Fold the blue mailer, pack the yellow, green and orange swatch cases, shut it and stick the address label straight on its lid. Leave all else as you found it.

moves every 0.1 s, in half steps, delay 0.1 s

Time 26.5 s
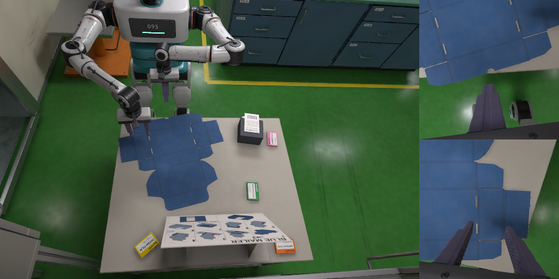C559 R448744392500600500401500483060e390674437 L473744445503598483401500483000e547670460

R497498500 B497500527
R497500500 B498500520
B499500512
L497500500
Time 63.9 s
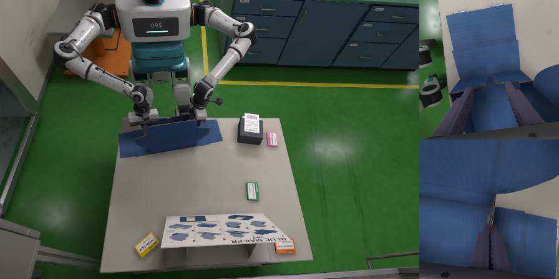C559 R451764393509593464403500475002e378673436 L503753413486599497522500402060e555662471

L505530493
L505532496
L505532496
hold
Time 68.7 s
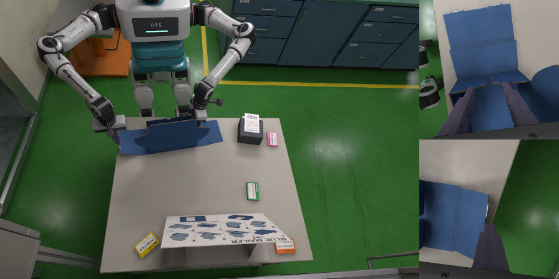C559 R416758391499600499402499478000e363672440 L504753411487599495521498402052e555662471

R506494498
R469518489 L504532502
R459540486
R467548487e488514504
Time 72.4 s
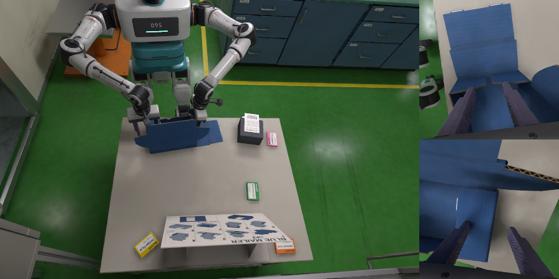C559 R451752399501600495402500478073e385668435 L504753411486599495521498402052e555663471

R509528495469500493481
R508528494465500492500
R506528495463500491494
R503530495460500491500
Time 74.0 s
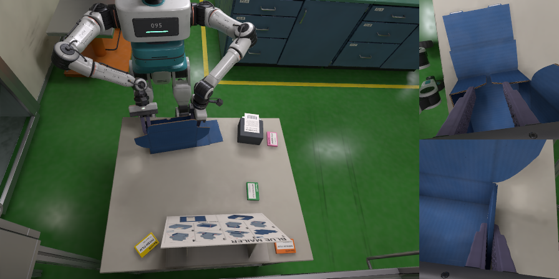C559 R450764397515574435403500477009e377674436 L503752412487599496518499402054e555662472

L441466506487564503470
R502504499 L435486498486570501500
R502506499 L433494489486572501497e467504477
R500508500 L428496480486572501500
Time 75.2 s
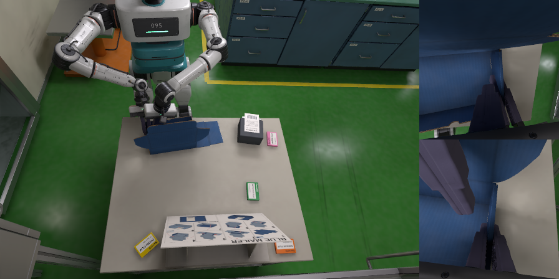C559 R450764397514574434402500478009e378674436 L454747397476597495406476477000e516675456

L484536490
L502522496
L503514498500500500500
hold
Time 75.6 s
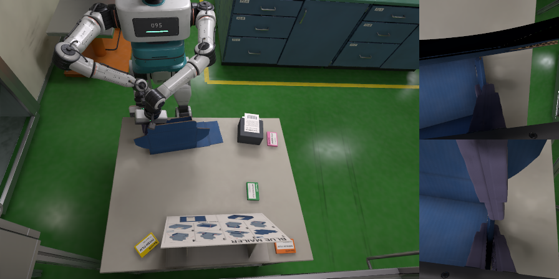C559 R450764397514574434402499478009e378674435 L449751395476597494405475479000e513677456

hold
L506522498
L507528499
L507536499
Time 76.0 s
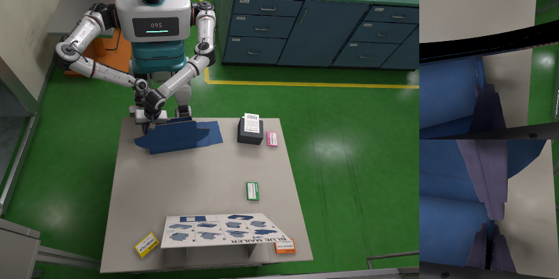C559 R450764397514574434402499479009e378674435 L449751395475597495406475479000e513677456

L508542501
L508544501
hold
hold
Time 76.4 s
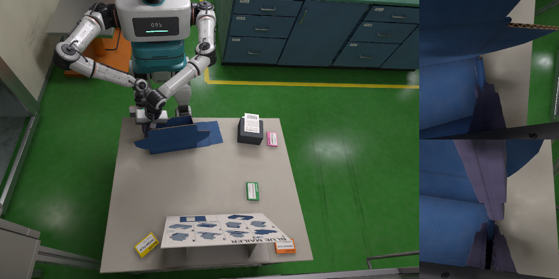C559 R450764397514574434402499479009e378674435 L449751395475597494406474479000e514678456

R500508503502498499510
R500508503502498499504 L508542501
hold
hold
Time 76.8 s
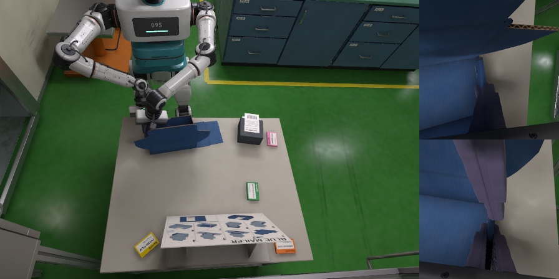C559 R450765397514574434402500478017e377675435 L449752395475597494406474479000e514678456

hold
L508546501
L508548501
R501504494
hold
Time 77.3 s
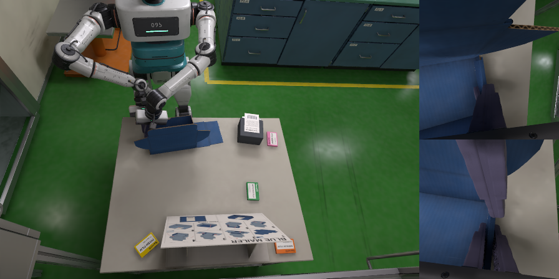C559 R450765398515574434403500478013e377675436 L449752395474596494406474479000e514678456

hold
hold
L508524501
L507502499
L504478499
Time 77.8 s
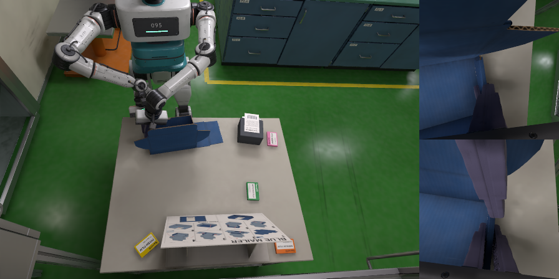C559 R450766397515574435403500478013e377675436 L450751395476597495405475479000e514677456

L503460498
L499468498
hold
hold
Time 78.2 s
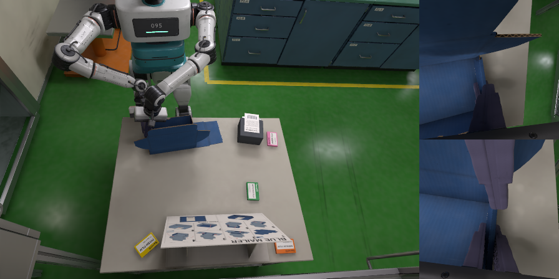C559 R450765397515574435403500478013e377675436 L450745395476597495405476479000e513674456

hold
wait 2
L501502502
hold
hold
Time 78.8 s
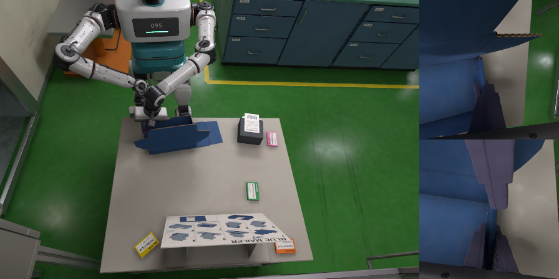C559 R450765397515574435403500478013e377675436 L450746395476597495405476479000e514674456

hold
R500496500
R500494500500500500493
R500494500500500500493
R500498500500500500493
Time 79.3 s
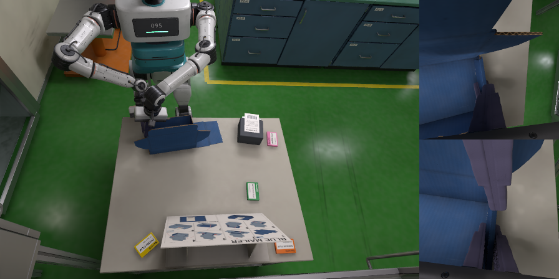C559 R450765397515574435403500478013e377674436 L450746395476597495405476479000e514674456

hold
R500500500500500500494
R500500500
L498504501
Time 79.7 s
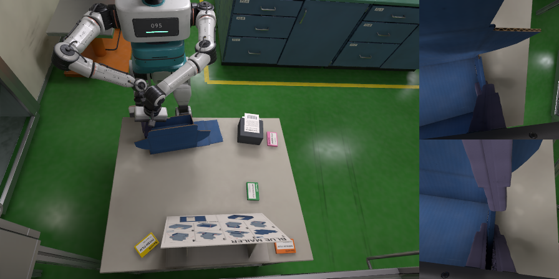C559 R450764397515574435402500478009e377674436 L450746395476597495405476479000e514674456

R500500500 L500516500
L500528500
L500520500
hold
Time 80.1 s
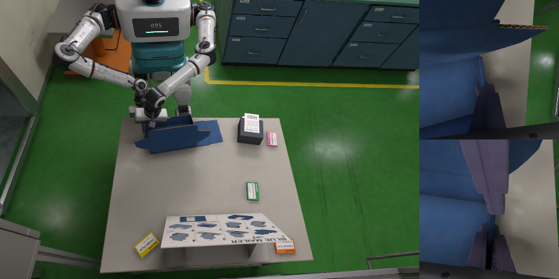C559 R450764397515574435403500478008e377674436 L450749395476597495405476479000e514676456

hold
hold
hold
L500502500e498492501
L500514500
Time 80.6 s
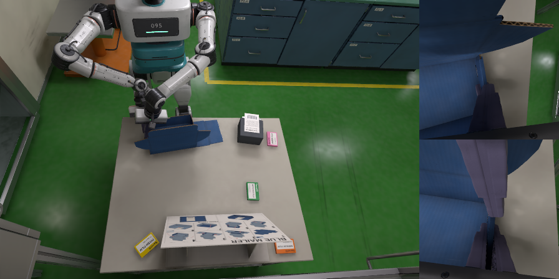C559 R450764397515574435403500478008e377674436 L450750395476597495405476479000e514676456

L500522500
L502520499
hold
hold
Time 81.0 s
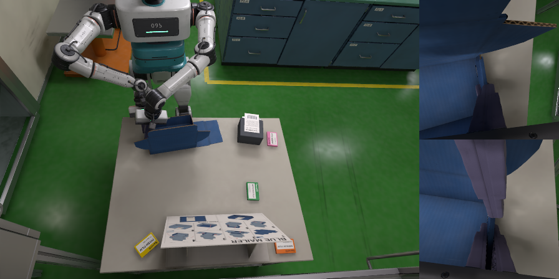C559 R450765397515574435402500478008e377675436 L450751395476597495406475479000e513676456

R502500499 L503522500
R503504500 L504530502
R503508500 L504536502
R502512499 L507542502
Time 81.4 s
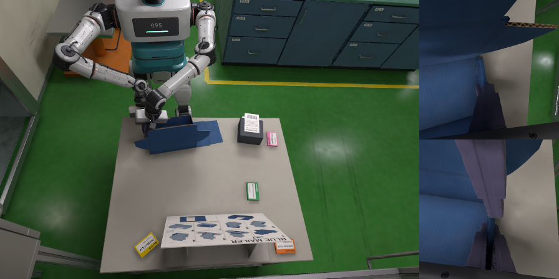C559 R450765397515573433402500478009e377676435 L450751395475597494406475479000e514677456

R502516499 L507546502
R500520500e512500499 L508552501
Re504500499 L507554502
R502520499506500501500
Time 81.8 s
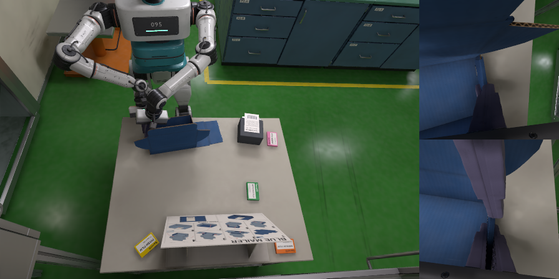C559 R450766397515573433402499478009e378675435 L450752395474596493406473479000e514677456

hold
hold
hold
hold
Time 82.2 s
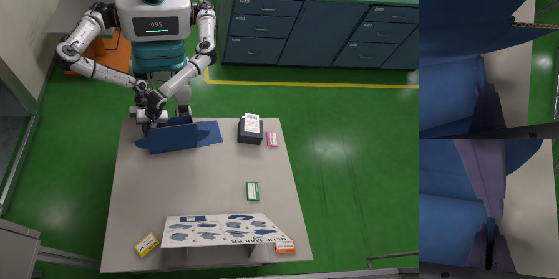C559 R450766397515573433402499478009e378676435 L450752395474596493406473479000e515677456

R502520499
hold
hold
hold
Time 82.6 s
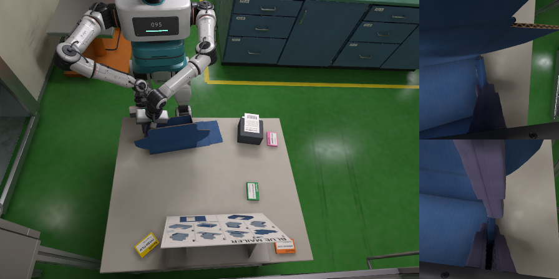C559 R450766397515573433402499478009e378676435 L450752395474596493406473479000e515677456

hold
hold
hold
hold
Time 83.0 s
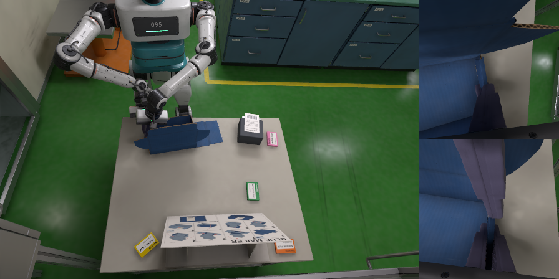C559 R450766397515573433402499478009e378676435 L450752395474596493406474479000e515677456

hold
hold
hold
hold
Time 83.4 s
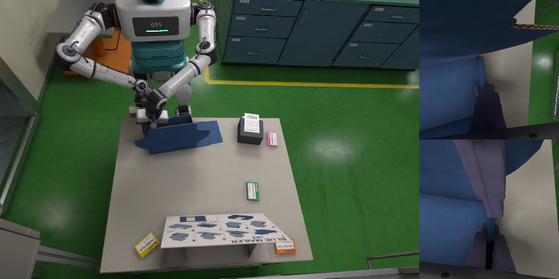C559 R450766397515573433402499478009e378676435 L450752395474596493406474479000e515677456

hold
hold
hold
hold
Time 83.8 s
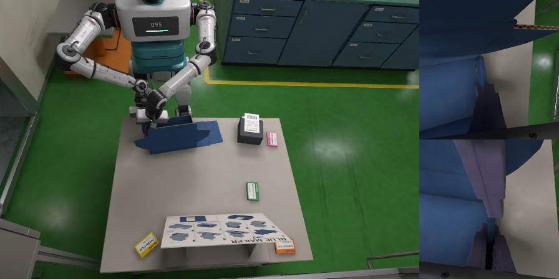C559 R450766397515573433402499478009e378676435 L450752395474596494406474479000e515677456

hold
hold
hold
hold
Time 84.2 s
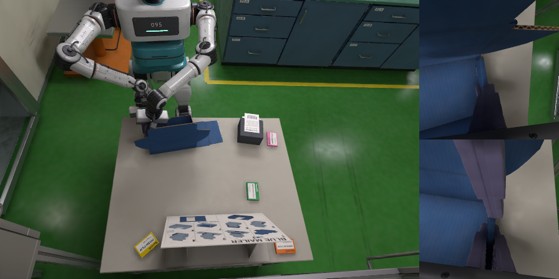C559 R450766397515573433402499478009e378676435 L450752395474596494406474479000e515677456

L507550502
hold
hold
hold
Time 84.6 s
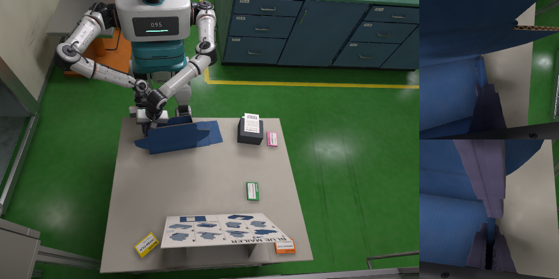C559 R450766397515573433402499478009e378676435 L450752395474596494406474479000e515677456

R502520499 L507554502
R502522499 L508560504
R502524499 L510564503
L510568503
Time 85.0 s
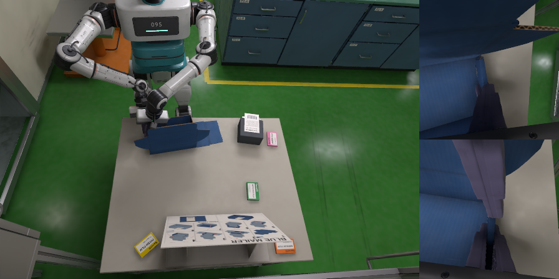C559 R450766397515573433402499478009e378676435 L450752395474596493406473479000e515677456

R502526499
R501508494503500500500 L501508492502500499510
L499508493502500499505
hold
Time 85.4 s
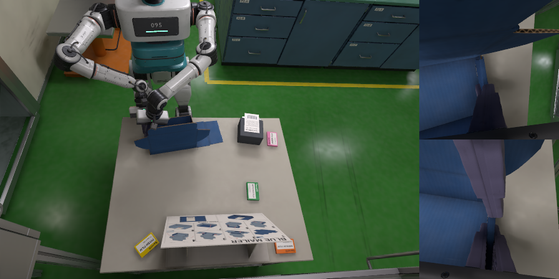C559 R450766396515573433403499478009e378676435 L450752394474596494406473479000e515677456

hold
L506512501
hold
R498506501
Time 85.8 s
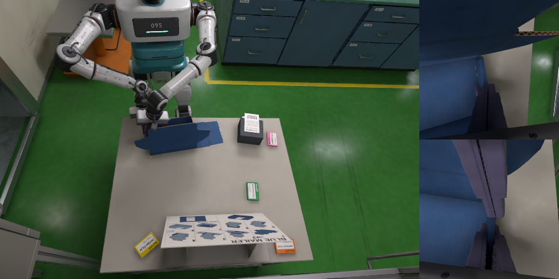C559 R450766396515573433403499478009e378676435 L450752394474596494406473479000e515677456

L526492507502500493500
R498506501501500502500 L563470519505500483500
L593466528504500479500
R498506501501500502505 L608478537506500478500
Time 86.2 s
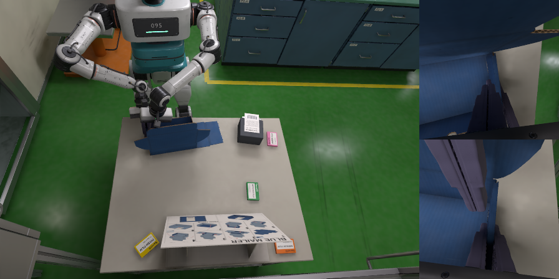C559 R450766396515573433403499478009e378676435 L462746398484599496404483479000e522671457

L615492542506500482500
L616498541506500485500e579470527
L620500536505500486500
L619500532503500490500
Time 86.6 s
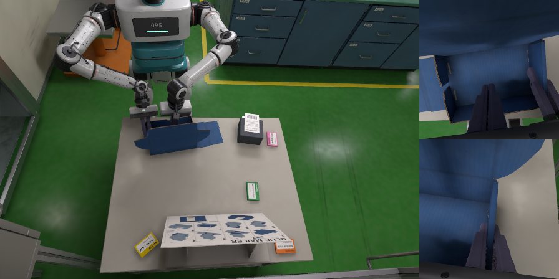C559 R450766396515573433403499478014e378676435 L485745406494600498403494478000e536665461

L619504532504500492500
R500502500 L619506532502500493500
L617514530e571498549
L618522527503500498500
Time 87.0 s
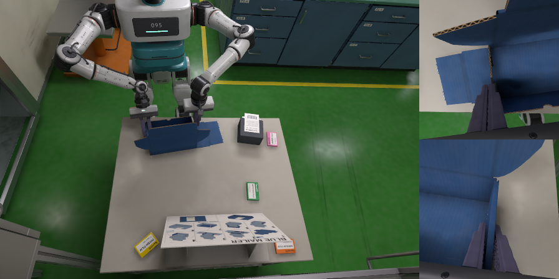C559 R450767396515573433403499478014e378676435 L514747414500600499402499478000e558663473

L617526526
L615530524
L602550520
L581576513499500498500
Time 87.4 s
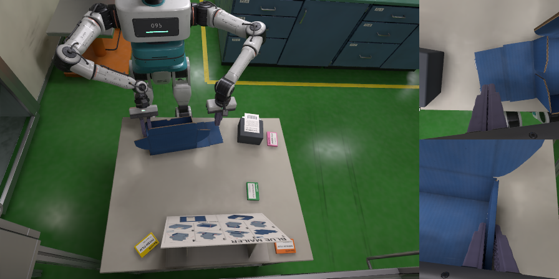C559 R450767396514573434403499478014e378676435 L537752418500600500402500478000e568666482

L549564507
L518526504
L503504500
hold
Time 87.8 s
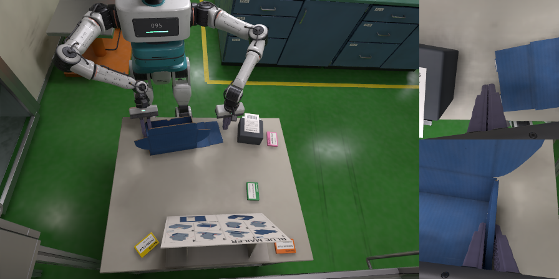C559 R450767396514573434403499478014e378676435 L546763420500600500402500478000e573672486

hold
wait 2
R498498504 L499498498
hold
hold
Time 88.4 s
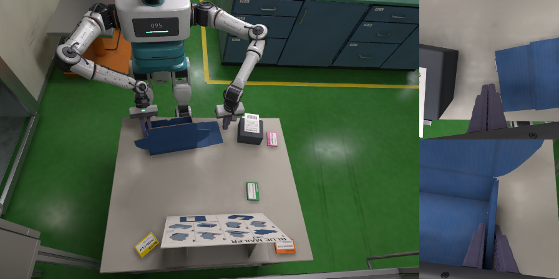C559 R450767397514573434403499478014e378676435 L546762419500600500402500478000e573672486

hold
R500502500500500500495 L496514498e494498492
L489528496501502502500
L488534494
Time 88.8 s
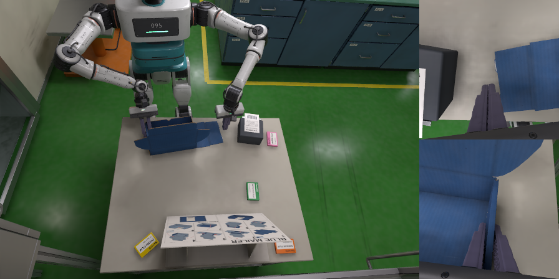C559 R450766397514573434403499478014e378676435 L545763419500600500402500478000e572672485

R499502498 L492532496
R499506498 L493520498
R499510498 L490506497
R500514500 L490500497
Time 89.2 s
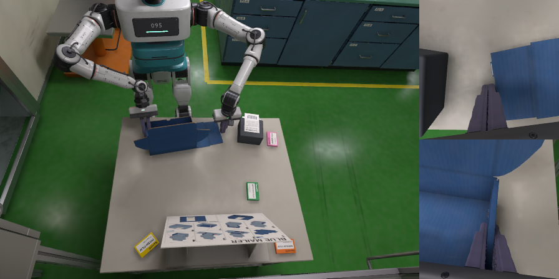C559 R450767397515573433403499478009e377676435 L543770418500600501402500479000e570675482

R500516500 L488498497
L488488497
L486476495
R500516500 L481466495
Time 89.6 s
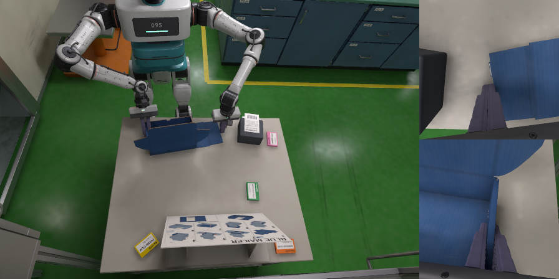C559 R450767397515573433403499478009e377676435 L542768418501600501402501479000e570673482

L477462493
L471460492
L465460492
L460464491
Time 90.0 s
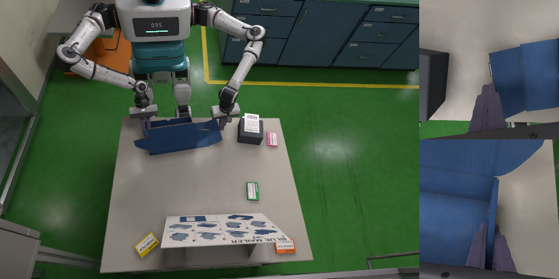C559 R450767397515573433403499478009e377677435 L539759418501600501402501478000e569670481

L463472491
L497494500
L535518508
L543538510
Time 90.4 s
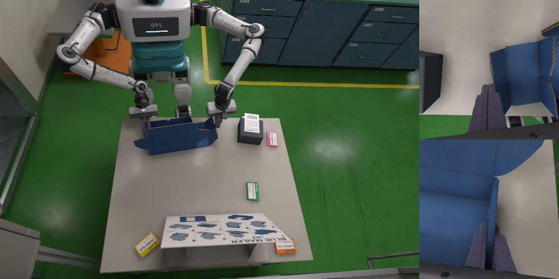C559 R450767397515573433403499478009e377677435 L536755417501600500402501479000e568668481

L535546506e511512511
L520532502e504508502
hold
hold
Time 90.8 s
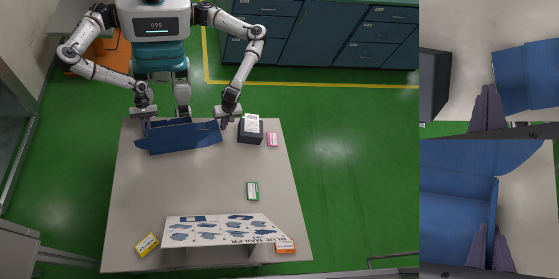C559 R450767397515573433403499478009e377676435 L543763418500600501402500479000e571672483

hold
L499524498
L498544497
L489534496
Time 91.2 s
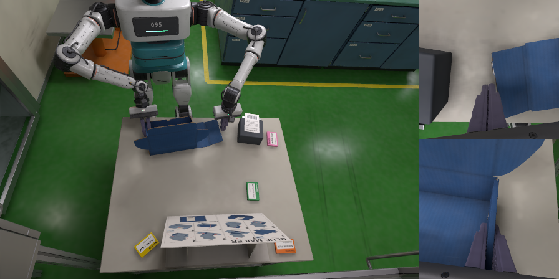C559 R450767397515573433403499478009e378676435 L543766419500600501402500479000e570674483

L482506494
L477476493
L467454490
L456456489
